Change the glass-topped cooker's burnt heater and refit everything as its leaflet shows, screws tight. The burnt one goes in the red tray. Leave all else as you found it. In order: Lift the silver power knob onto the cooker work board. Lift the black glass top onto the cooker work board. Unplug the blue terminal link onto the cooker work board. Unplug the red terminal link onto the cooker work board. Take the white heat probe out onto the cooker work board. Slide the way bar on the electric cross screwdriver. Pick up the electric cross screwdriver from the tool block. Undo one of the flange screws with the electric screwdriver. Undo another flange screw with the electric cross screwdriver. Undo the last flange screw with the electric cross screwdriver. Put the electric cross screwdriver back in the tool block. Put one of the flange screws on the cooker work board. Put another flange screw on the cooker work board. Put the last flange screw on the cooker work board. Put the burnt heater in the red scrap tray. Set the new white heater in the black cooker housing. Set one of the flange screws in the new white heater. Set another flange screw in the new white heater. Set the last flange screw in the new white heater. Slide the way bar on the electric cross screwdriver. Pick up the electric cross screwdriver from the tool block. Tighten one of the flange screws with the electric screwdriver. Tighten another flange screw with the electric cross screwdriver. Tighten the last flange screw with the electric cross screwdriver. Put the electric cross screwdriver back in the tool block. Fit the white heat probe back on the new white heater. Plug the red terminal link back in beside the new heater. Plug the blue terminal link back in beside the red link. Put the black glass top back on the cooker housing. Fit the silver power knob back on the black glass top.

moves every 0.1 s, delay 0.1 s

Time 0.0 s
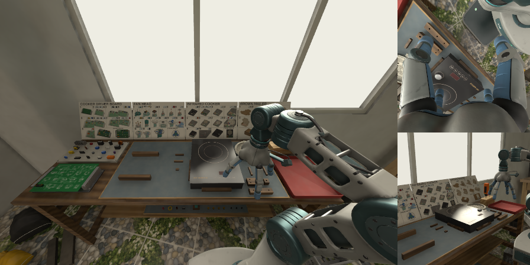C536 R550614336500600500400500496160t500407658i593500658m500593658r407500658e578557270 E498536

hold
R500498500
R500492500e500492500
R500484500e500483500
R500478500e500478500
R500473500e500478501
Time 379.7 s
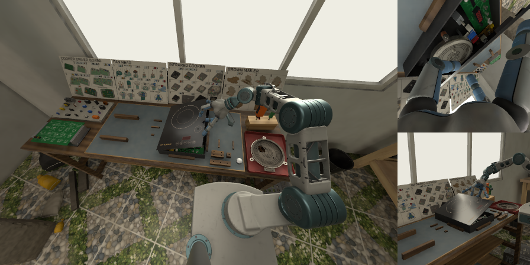C555 R508647378427567509433426509027t500477658i624500638m500523657r376500638e577576316 E503555

R510526499501500507500
R508525499500500506500
R507524499500500505500
R505519499t500506497
R504514499
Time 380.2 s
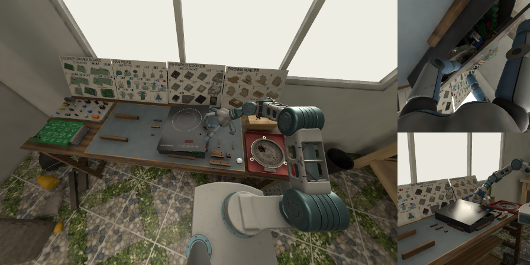C555 R512661377419557510443418508027t500477658i624500638m500523657r376500638e582586320 E503555

R503509499
R503506499
R503504500500500500500
R503503500
R503503499
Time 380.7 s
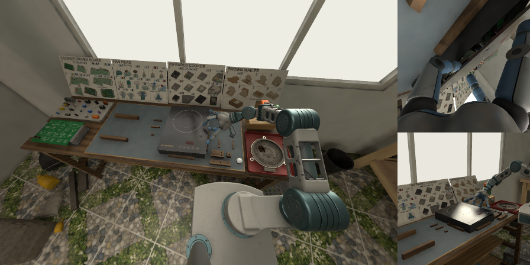C555 R513667377418556510444417508026t500478657i624500638m500523657r376500638e583590322 E503555

R504503499
R504503499t500502499
R505503499
R508502499t500499500
R510501499t500498501
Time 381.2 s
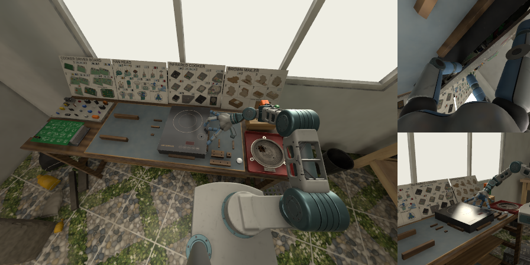C555 R515668377418556510444417508022t500481655i624500638m500523657r376500638e584591322 E503555

R507500499t500498501
Rt500497502
hold
hold
R509494497500500498500
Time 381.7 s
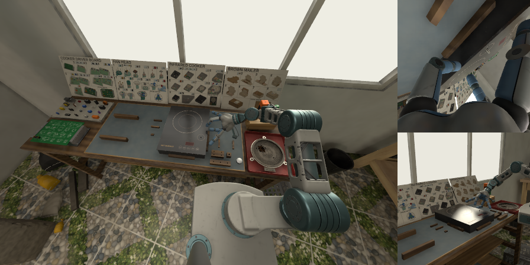C555 R518669377418557510444418508026t500478657i624500638m500523657r376500638e586591322 E503555

R517486493499500495500e506485484
R521475489499500490500e503472475
R518470486498500486500e497464472
R513473487498500486500e494468476
R509480491498499490500e495480481
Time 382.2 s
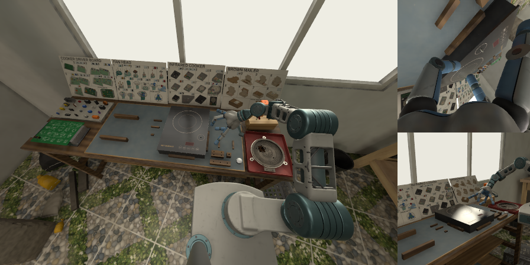C555 R525660372426567509434426509026t500477658i624500638m500523657r376500638e586581313 E503555

R506489496499499494500e498489492
Re498495498
hold
R500499500
hold
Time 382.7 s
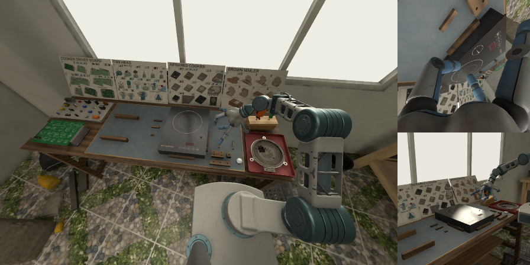C555 R528656370433574508427433509026t500477658i624500638m500523657r376500638e585576308 E503555

hold
Rt500499500m500501500
Rt500490504i496500504m500510504r504500504
Rt500467507i486500511m500533507r514500511
Rt500445503i476500516m500555503r524500516
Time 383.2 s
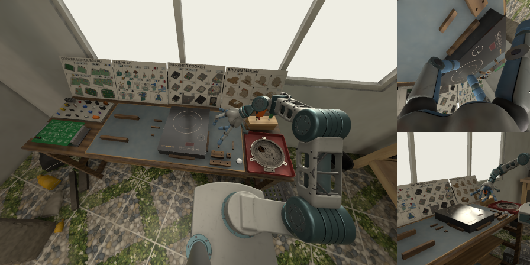C555 R528656370433574508427433510037t500471660i623500640m500528659r378500640e585576308 E503555

Rt500443496i474500516m500559497r526500516
Rt500461493i481500510m500543493r519500510
hold
hold
Rm500503499
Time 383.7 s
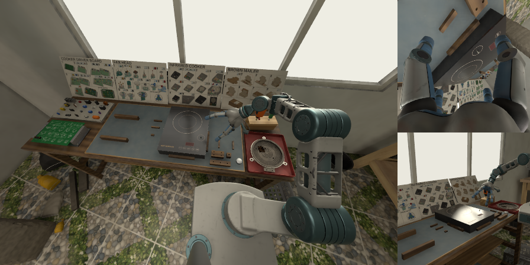C555 R528656370433574508427433510160t500407658i595500657m500592658r405500657e585576308 E503555

R501500499500501500500t500506500i493500501m500495500r507500501
R504500494499503498500t500512500i487500501m500488500r513500501
R507499489497505495500i488500500r512500500
R509499486496507494500t500510499i490500499m500489499r510500499
R510500485496508493500t500510499i490500499m500489499r510500499
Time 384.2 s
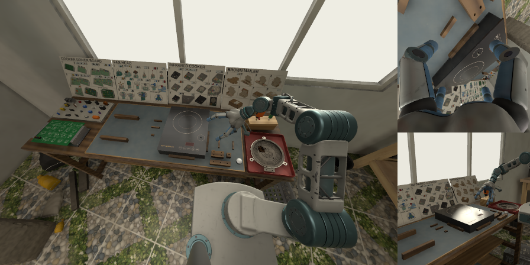C555 R531656367437577509425436515145t500418658i582500658m500582658r418500658e584574305 E503555

R510500485497508493500t500511500i489500500m500489500r511500500
R510499485496507493500t500512500i488500500m500488500r512500500
R511499485496507493500t500512500i488500500m500487500r512500500
R511500485496508493500t500512500i489500500m500488500r512500500
R510500484496508493500t500512500i488500500m500488500r512500500
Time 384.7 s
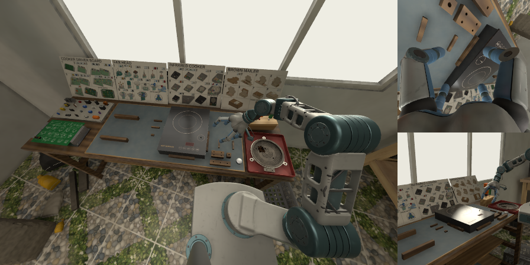C555 R537656359448585512421447531109t500436657i566500658m500565657r434500658e582567293 E503555

R510500485496507493500t500512500i488500500m500488500r512500500
R511500485496507492500t500512500i488500500m500488500r512500500
R511500485496508492500t500512500i488500500m500488500r512500500
R510500485496508493500t500512500i488500500m500488500r512500500
R510500485496508493500t500505500i488500500m500489500r512500500
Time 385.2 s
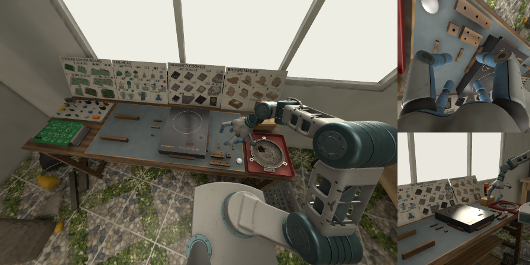C555 R543656350463592512421461547070t500457658i547500658m500546658r453500658e579560282 E503555

R511500485496507493500t500505500i494500500m500495500r506500500e495496484
R510500485496507493500i495500500m500496500r505500500
R510500485496508493500t500506499i493500498m500493498r507500498
R510500485496508493500t500501500i499500500m500499500r501500500e498490491
R510500485495508493500i499500500m500499500r501500500e500490494
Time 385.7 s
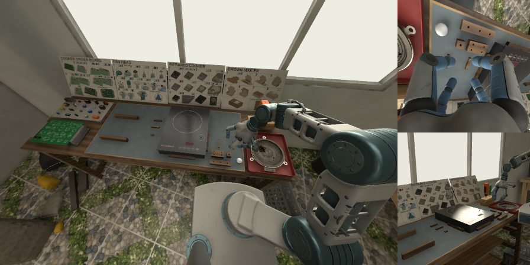C555 R549656343475596511424473559054t500463657i537500657m500537657r463500657e577557276 E503555

R511501486495508493500i501500501r498500501e501491494
R511501485496507492500
R510500485496507492500
R510501485496508493500e500495496
R510504486496508493500
